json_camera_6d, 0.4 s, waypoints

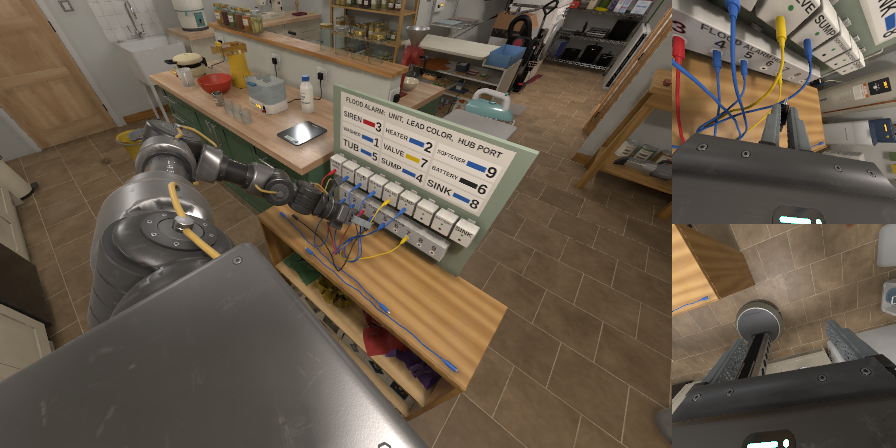R 510 306 129, 0 68 73, 67 54 -51, 110. L 90 1 771, 84 35 41, 38 16 -91, 11. Base. Head 48 47. Camera 745, 0 -68 -73
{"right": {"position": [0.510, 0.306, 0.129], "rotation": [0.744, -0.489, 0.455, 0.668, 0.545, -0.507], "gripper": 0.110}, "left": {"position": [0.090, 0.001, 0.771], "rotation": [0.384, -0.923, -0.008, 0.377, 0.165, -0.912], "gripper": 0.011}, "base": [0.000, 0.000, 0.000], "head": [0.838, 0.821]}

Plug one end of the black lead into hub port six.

{"right": {"position": [0.510, 0.306, 0.129], "rotation": [0.744, -0.489, 0.456, 0.668, 0.545, -0.507], "gripper": 0.110}, "left": {"position": [0.137, 0.042, 0.836], "rotation": [0.126, -0.981, 0.146, 0.497, -0.065, -0.865], "gripper": 0.000}, "base": [0.000, 0.000, 0.000], "head": [0.835, 0.821]}
